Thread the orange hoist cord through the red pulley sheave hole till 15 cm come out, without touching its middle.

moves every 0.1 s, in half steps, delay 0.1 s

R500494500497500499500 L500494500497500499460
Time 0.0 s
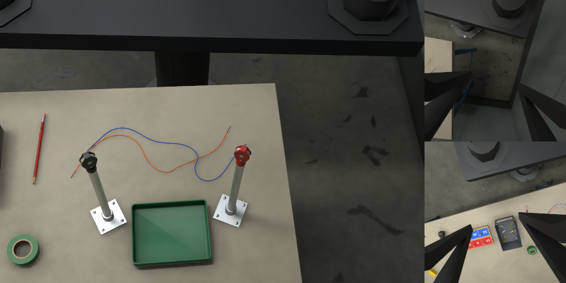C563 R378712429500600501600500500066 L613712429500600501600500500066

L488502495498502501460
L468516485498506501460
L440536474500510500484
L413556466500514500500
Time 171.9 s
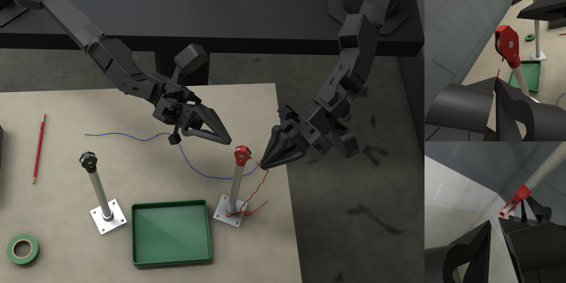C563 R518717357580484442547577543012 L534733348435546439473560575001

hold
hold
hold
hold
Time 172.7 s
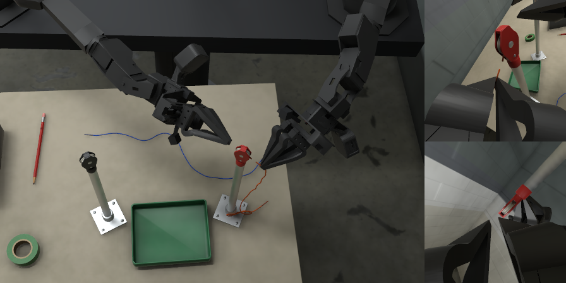C563 R518717357580484442547577543012 L534733348435546439473560575001

hold
hold
hold
hold
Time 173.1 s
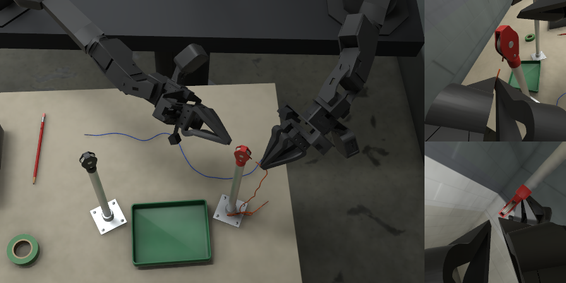C563 R518717357580484442547577543012 L534733348435546439473560575001

hold
hold
hold
hold
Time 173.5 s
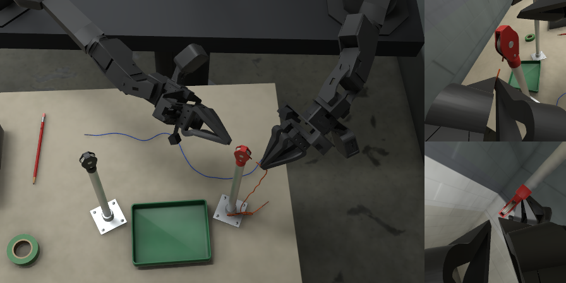C563 R518717357580484442547577543012 L534733348435546439473560575001

hold
hold
hold
hold
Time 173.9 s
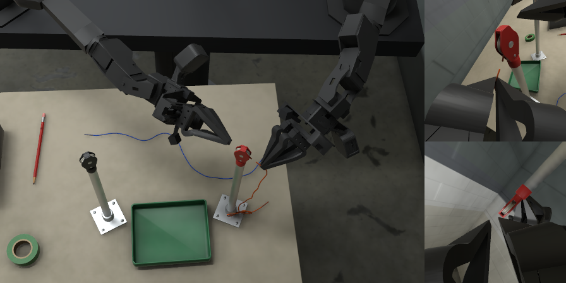C563 R518717357580484442547577543012 L534733348435546439473560575001

hold
hold
hold
hold
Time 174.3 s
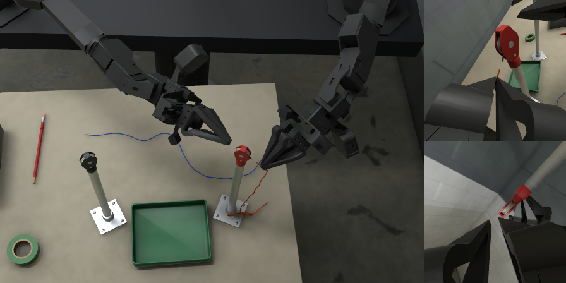C563 R518717357580484442547577543012 L534733348435546439473560575001

hold
hold
hold
hold
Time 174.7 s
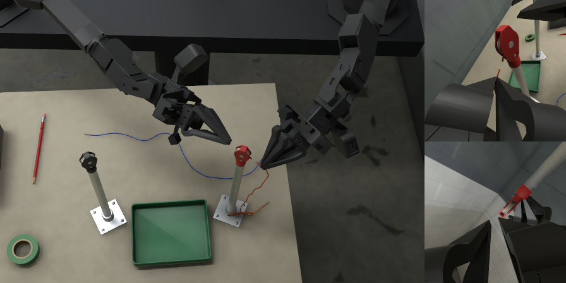C563 R518717357580484442547577543012 L534733348435546439473560575001

hold
hold
hold
hold
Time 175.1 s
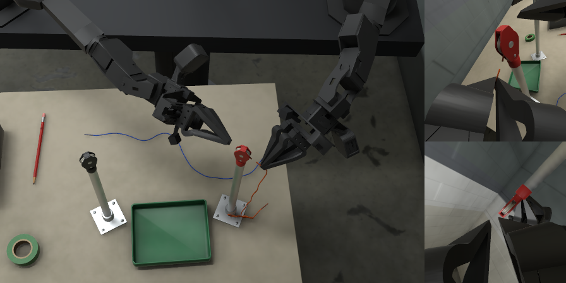C563 R518717357580484442547577543012 L534733348435546439473560575001

hold
hold
hold
hold
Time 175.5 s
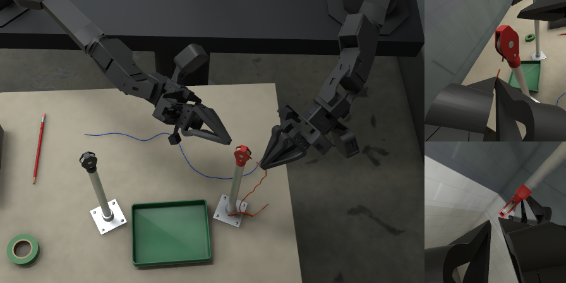C563 R518717357580484442547577543012 L534733348435546439473560575001

hold
hold
hold
hold
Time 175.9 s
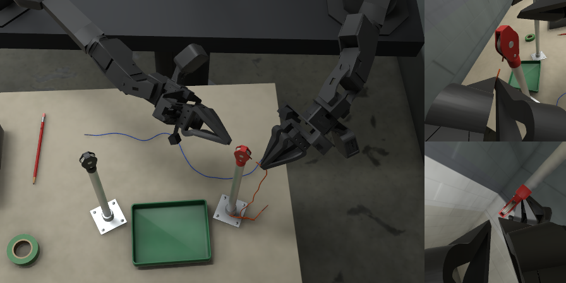C563 R518717357580484442547577543012 L534733348435546439473560575001

hold
hold
hold
hold
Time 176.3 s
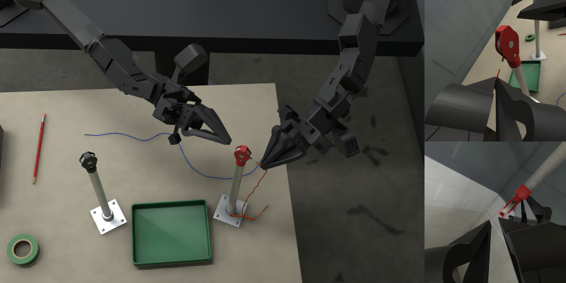C563 R518717357580484442547577543012 L534733348435546439473560575001

hold
hold
hold
hold
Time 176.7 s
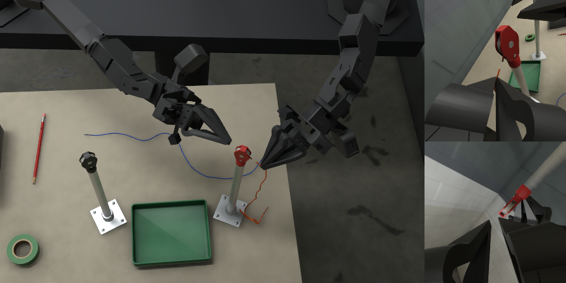C563 R518717357580484442547577543012 L534733348435546439473560575001

hold
hold
hold
hold
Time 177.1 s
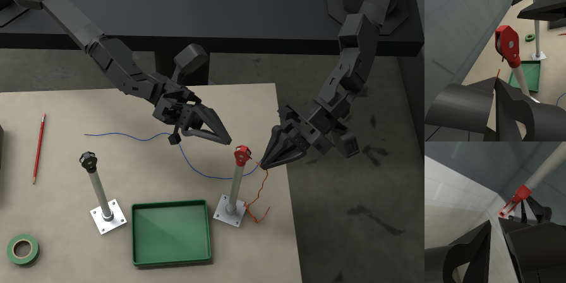C563 R518717357580484442547577543012 L534733348435546439473560575001

hold
hold
hold
hold
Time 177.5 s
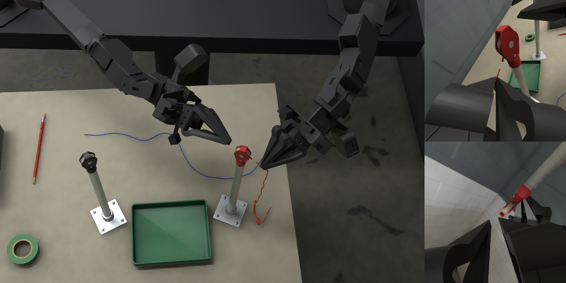C563 R518717357580484442547577543012 L534733348435546439473560575001

hold
hold
hold
hold
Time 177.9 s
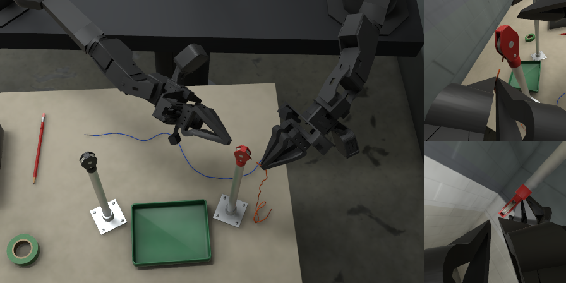C563 R518717357580484442547577543012 L534733348435546439473560575001

hold
hold
hold
hold
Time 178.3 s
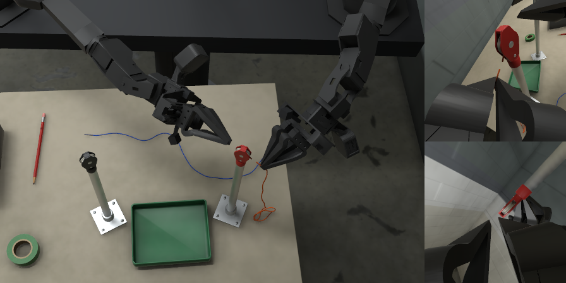C563 R518717357580484442547577543012 L534733348435546439473560575001

hold
hold
hold
hold
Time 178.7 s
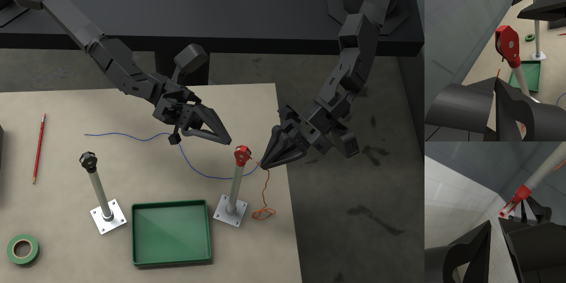C563 R518717357580484442547577543012 L534733348435546439473560575001

hold
hold
hold
hold
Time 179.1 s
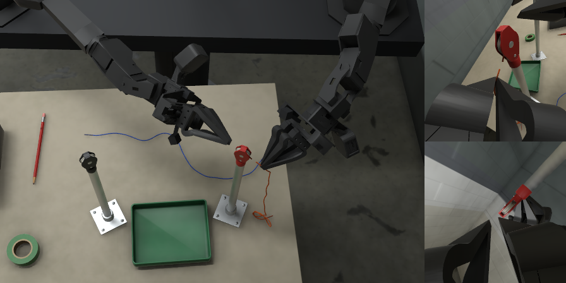C563 R518717357580484442547577543012 L534733348435546439473560575001

hold
hold
hold
hold
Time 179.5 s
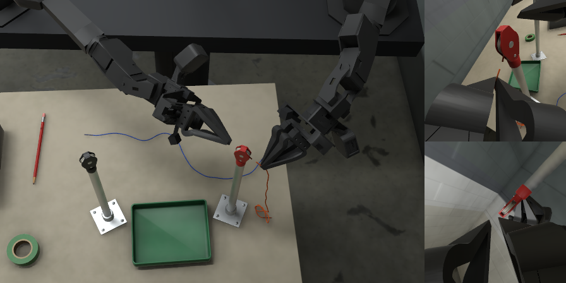C563 R518717357580484442547577543012 L534733348435546439473560575001

hold
hold
hold
hold
